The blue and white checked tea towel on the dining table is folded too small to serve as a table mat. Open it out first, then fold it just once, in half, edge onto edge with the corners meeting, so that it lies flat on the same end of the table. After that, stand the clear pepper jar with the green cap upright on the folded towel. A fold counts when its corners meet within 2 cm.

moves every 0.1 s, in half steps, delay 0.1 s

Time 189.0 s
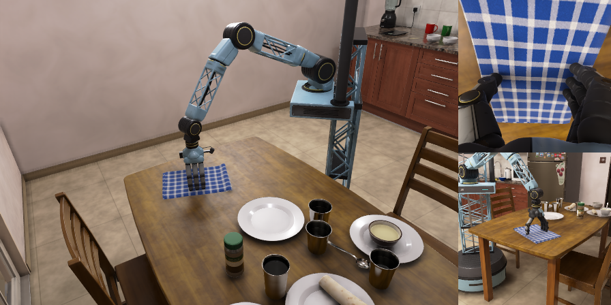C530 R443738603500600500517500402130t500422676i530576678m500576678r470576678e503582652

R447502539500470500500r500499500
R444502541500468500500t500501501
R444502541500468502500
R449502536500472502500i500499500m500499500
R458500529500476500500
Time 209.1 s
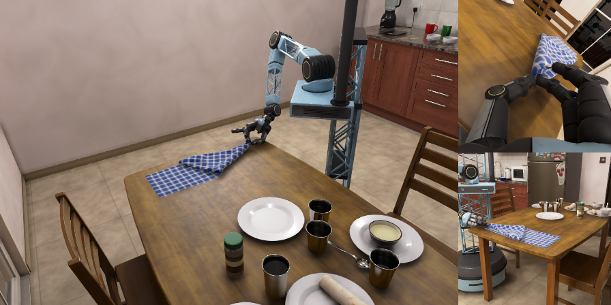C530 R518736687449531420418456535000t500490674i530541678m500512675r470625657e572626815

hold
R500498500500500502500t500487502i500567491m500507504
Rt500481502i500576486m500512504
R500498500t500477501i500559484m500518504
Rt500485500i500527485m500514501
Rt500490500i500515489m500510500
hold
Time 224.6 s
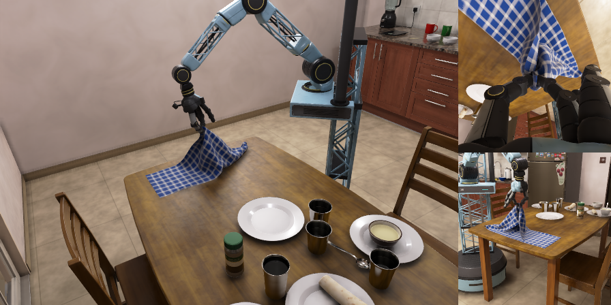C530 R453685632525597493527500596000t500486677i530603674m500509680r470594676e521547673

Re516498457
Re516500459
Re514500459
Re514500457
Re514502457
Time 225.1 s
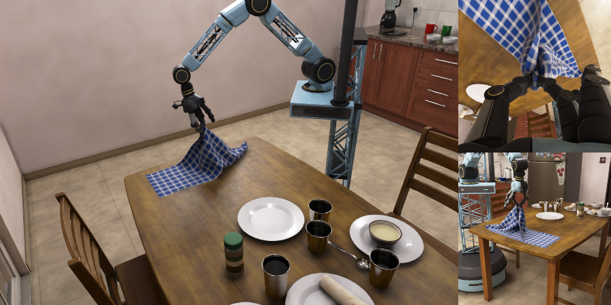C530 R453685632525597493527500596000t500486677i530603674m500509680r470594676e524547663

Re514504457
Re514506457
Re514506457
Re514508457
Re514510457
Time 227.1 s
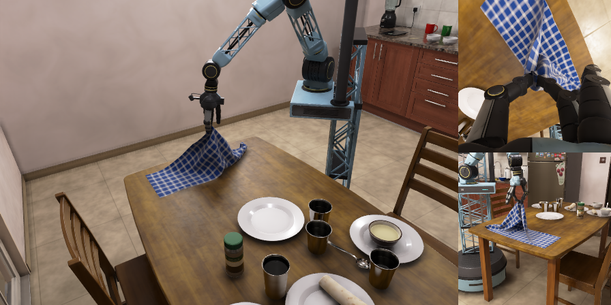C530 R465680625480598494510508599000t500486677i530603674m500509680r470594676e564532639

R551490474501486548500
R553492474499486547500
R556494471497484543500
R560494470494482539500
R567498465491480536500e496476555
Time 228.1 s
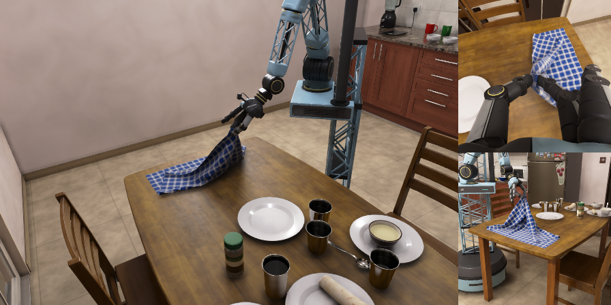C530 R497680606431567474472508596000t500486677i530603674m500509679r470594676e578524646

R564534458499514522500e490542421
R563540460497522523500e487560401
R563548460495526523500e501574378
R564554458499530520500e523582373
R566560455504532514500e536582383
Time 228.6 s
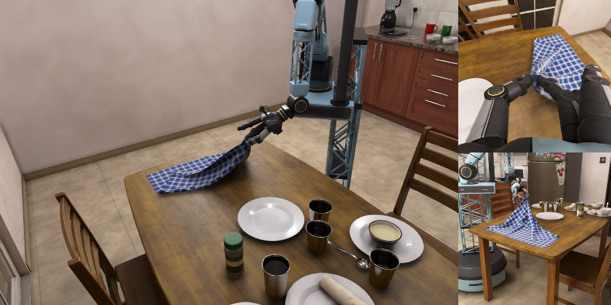C530 R513690596416552488489505599000t500486677i530603674m500509680r470594676e578539621

R564564456507534507500
R558568458504534501500
R553572461504534499500
R548572468504532499500
R537560476504526499500
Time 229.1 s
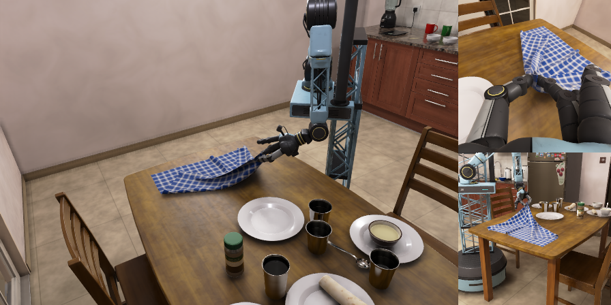C530 R527707587414550515518501598000t500486677i530603674m500509680r470594676e584559599

R526544484502518500500
R511522490
R504508497500502498500
R500500500
hold
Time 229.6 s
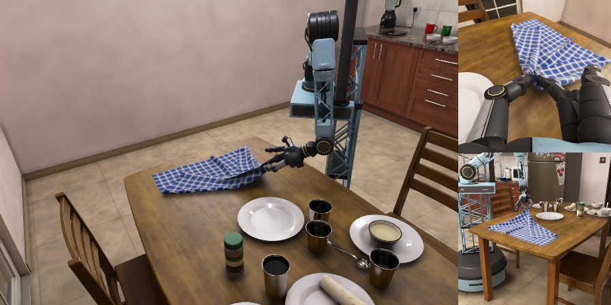C530 R531713584416550523526500597000t500486677i530603674m500509680r470594676e583565594

hold
hold
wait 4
R504516499
R509532495
R513550492
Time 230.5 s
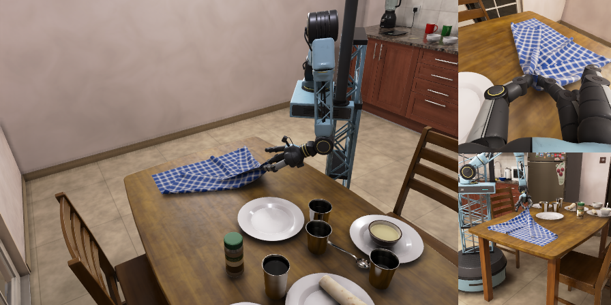C530 R531715584416550523526500597000t500486677i530603674m500509680r470594676e583568592

R515552492e511550468
R514552496
R511546494498500500500
R507542495
R508540497
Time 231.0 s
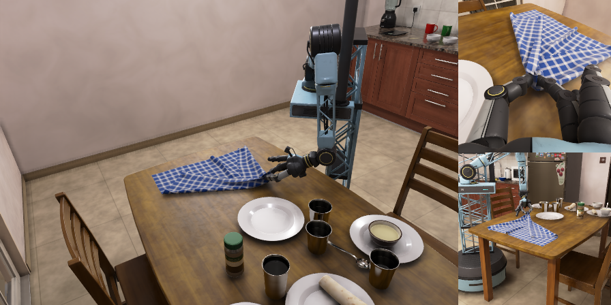C530 R534727582416550522526500597000t500486677i530603674m500509680r470594676e585579585

R508536497
R506532497
R502520500
hold
hold
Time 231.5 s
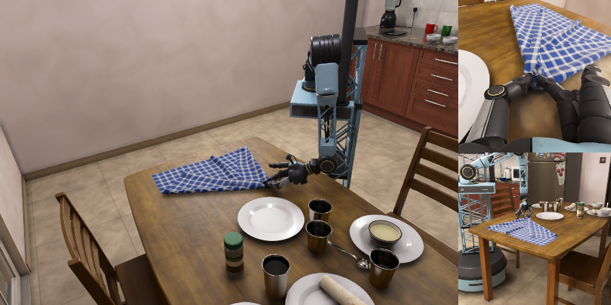C530 R535734581416549523526498597000t500486677i530603674m500509680r470594676e585585583

hold
hold
R500498502490502502500t500514493i500507496m500477488r500503499
R500492502486504502500t500500497i500509494m500495495r500513494
R500492502t500485499i500516489m500516498r500518490
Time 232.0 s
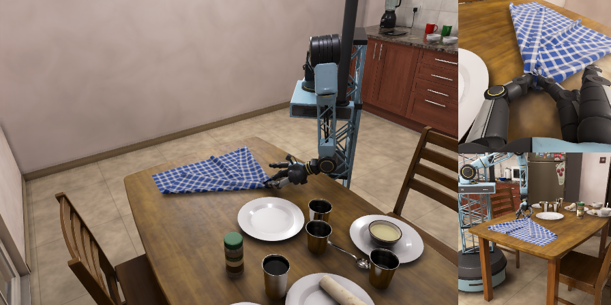C530 R535734582417550523527500596000t500485676i530606672m500509679r470597675e584584583

Rt500480500m500524499r500518489
Rt500480501m500524501r500516489
Rt500489500m500513500r500513490
Ri500505496m500504500r500510492
R504498499t500499500i500505496
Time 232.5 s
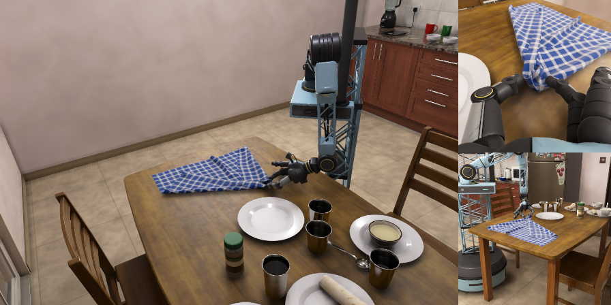C530 R535733582416550522527503596044t500465676i530617663m500533678r470621659e585583583

R519492495i500505496
R535484492i500505495
R545470491
R543460491i500504496e530466511
R535444492498496500500i500503497
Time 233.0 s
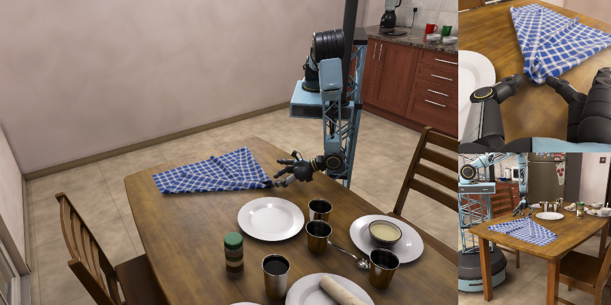C530 R543728580416550522527503596044t500465676i530620661m500533678r470624657e589579585

R526430496498492500500i500503497
R507414505496490503500
R488408514496486503500i500503497
R458416527494482501500i500503497
R431430539494476499500i500506494
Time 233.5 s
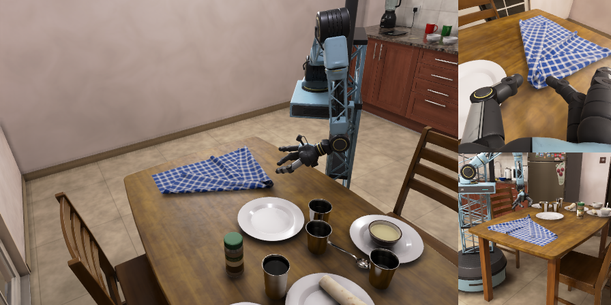C530 R543708581414550511516506598044t500465676i530618663m500533678r470624657e592559597

R414450548492474499500
R413466550490470500500
R413476550490470498500e455462548
R414478548491472497500
R420478545493474495500
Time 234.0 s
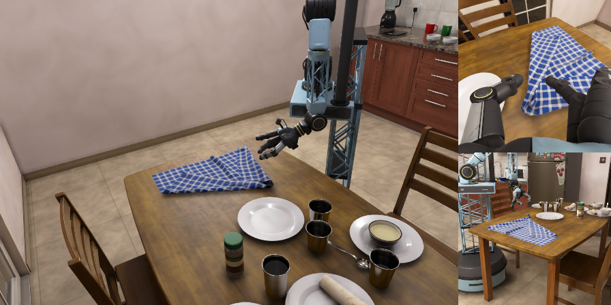C530 R521698593416552486492514599044t500465676i530619662m500532678r470624657e581547611

R419480541496474490500
R419482539500474486500
R409486541500484484500
R401490540497500482500e442468580
R392494535498510476500e457470574
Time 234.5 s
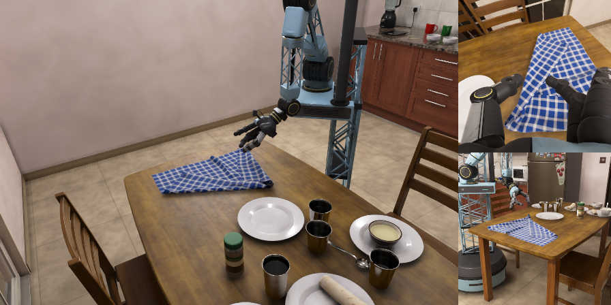C530 R500695603425561473480518596044t500465676i530619662m500532678r470624657e563538630

R391496529503514469500
R389500529509514464500
R389506527510514462500
R392514523510514462500
R394522519508516462500
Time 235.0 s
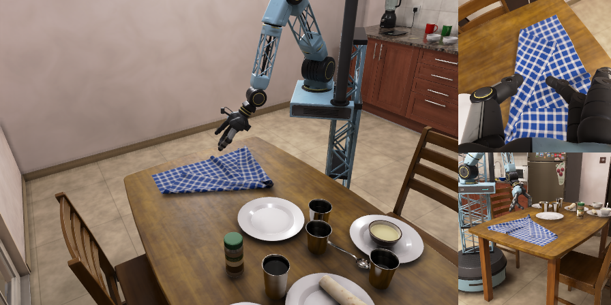C530 R473697610443581485497516599044t500465676i530619662m500532678r470624657e555535642

R397534514506518461500
R396546510504520459500
R400554508502522459500e433590436
R402558505502522459500e409596462
R406558507502520461500e393598490
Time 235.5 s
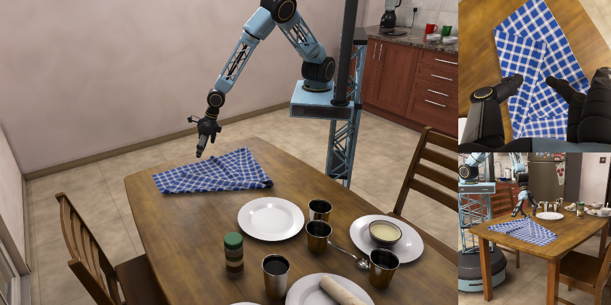C530 R447708613473596495520511598044t500465676i530619662m500532678r470624657e540553628

R408558508500520462500
R418552507499518466500e399600514
R436540504498514474500e419584515
R458526505500508484500e448556514
R482512501499504492500e475528508
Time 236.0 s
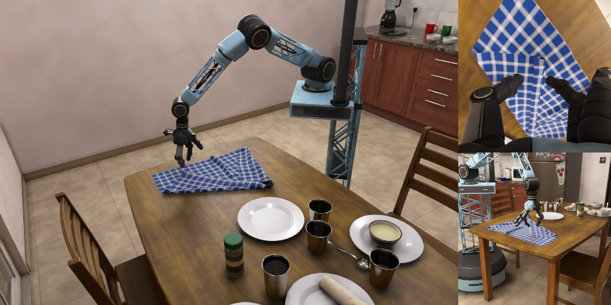C530 R430720615499600498535503594044t500465676i530619662m500532678r470624657e518576630

hold
hold
hold
R499518504500496502500t500499500m500501500
R497538507502494502500t500496500m500504500
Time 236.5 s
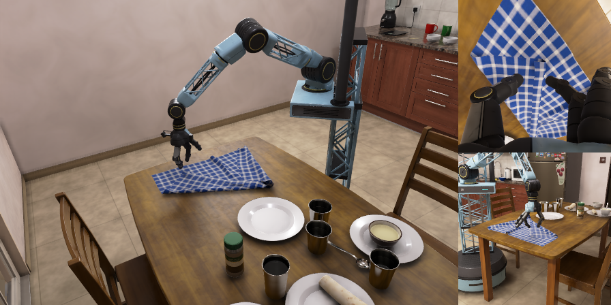C530 R429722615499600497535503594044t500465676i530619662m500533678r470624657e517577631

R497548507504494499500
R497544505504496499500
R500538502
R500536502500498502500
R500534500
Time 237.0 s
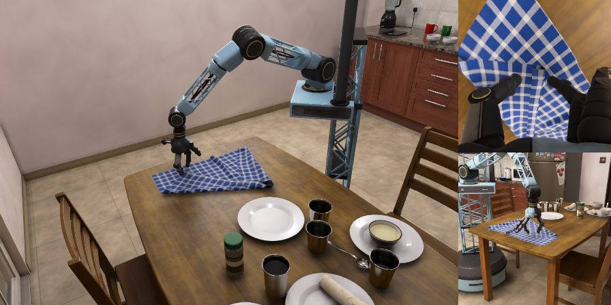C530 R428733616500600500531500595051t500462676i530619662m500536678r470624657e513585629

R500530500
R500520500
hold
hold
hold
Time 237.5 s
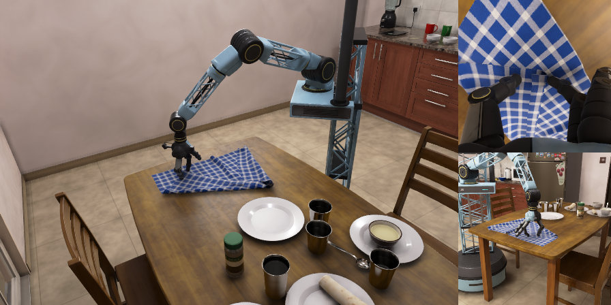C530 R428737616499600499531501595052t500461676i530619662m500536678r470624657e512587629

hold
R502498502t500502500m500498500
R504498501502502498500t500505500m500495500
hold
Rt500505500m500495500
Rt500505500m500495500
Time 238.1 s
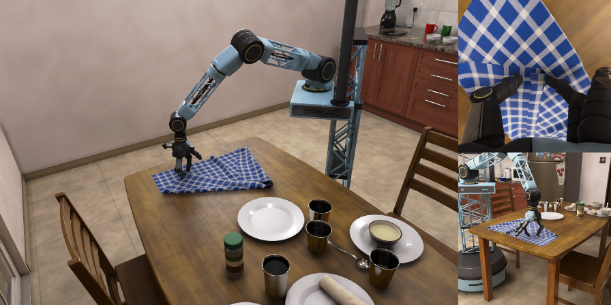C530 R429737616500600500532500595042t500466676i530619662m500532678r470624657e512588628

Rt500505500m500495500
Rt500505500m500495500
Rt500505500m500495500
Rt500505500m500495500
Rt500505500m500495500
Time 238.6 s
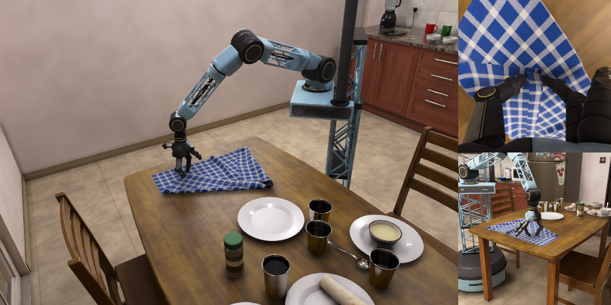C530 R429737616500600500532500595028t500473676i530619662m500524678r470624657e512588628

Rt500505500m500495500
Rt500505500m500495500
Rt500505500m500495500
Rt500505500m500495500
Rt500505500m500495500
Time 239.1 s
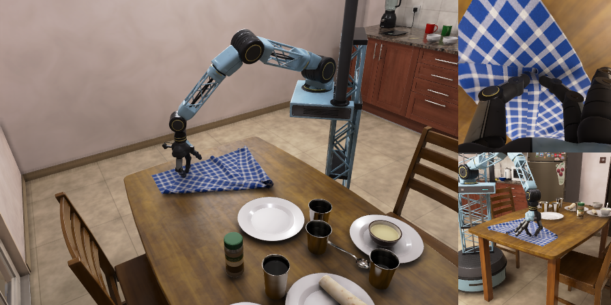C530 R429737616500600500532500595014t500480676i530619662m500517678r470624657e512588628

Rt500505500m500495500
Rt500505500m500495500
Rt500505500m500495500
Rt500505500m500495500
Rt500505500m500495500
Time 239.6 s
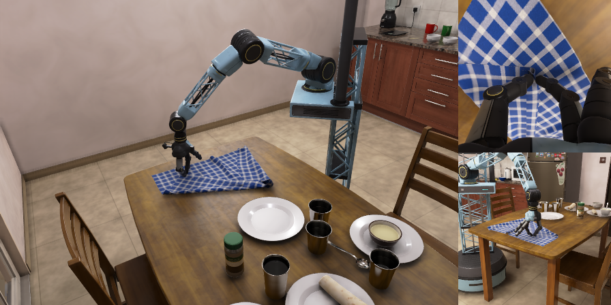C530 R429737616500600500532500595000t500487676i530619662m500510678r470624657e512588628

Rt500505500m500495500
R500498500t500505500m500494500
R499486494t500506500m500493499
R498472486t500502499m500495498
R495456479t500508496i500504496m500486493r500497503
R496450476t500514493i500501500m500478489r500494505
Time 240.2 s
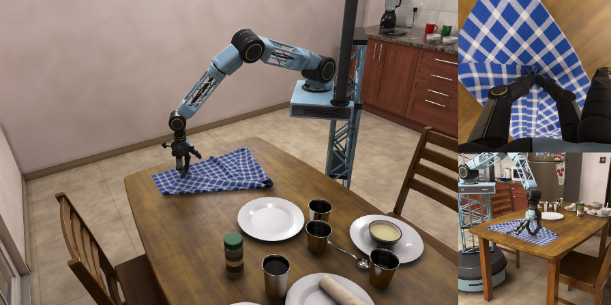C530 R429733614500600500532500595000t500490677i530619662m500509680r470624657e514585628

R497454478t500517492i500496503m500473486r500493506
R497464482i500494505r500492506
Ri500492506r500492506
R500494498t500501499m500497498r500492506
Ri500503498r500497502
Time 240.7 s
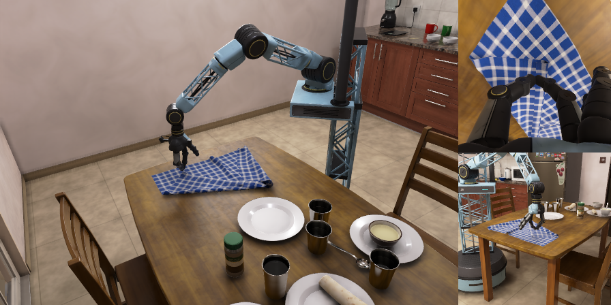C530 R428724610500600500532500595000t500491676i530612667m500508679r470614666e516582627

Ri500507494m500496498r500504497
Ri500508494
Rt500503499i500505496r500505496
hold
Rr500501499
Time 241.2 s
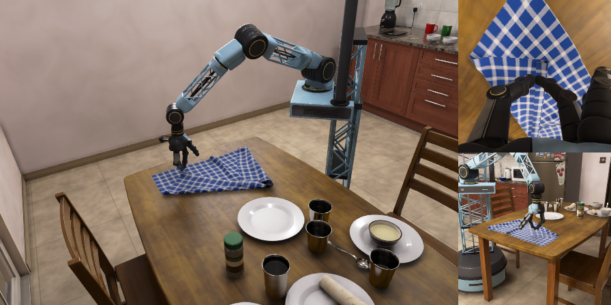C530 R428724610500600500532500595000t500490676i530618663m500509679r470616664e516582627

Rt500502499
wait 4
Rr500500501
Rr500499501
hold
Rr500500499
Rr500500499
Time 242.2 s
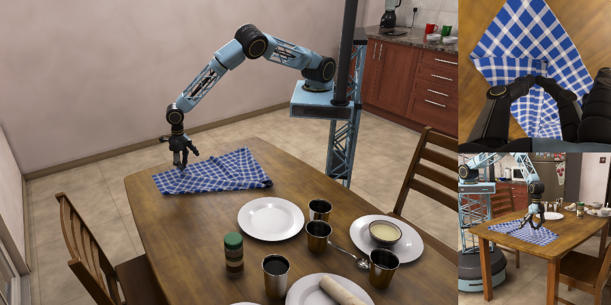C530 R428724610500600500532500595000t500490676i530620661m500509679r470616664e516582627

Rr500501500
Rr500500501
Rt500502499m500496498r500499501
Rr500501499
Rr500501499
Rt500502498i500499501m500495497r500498501
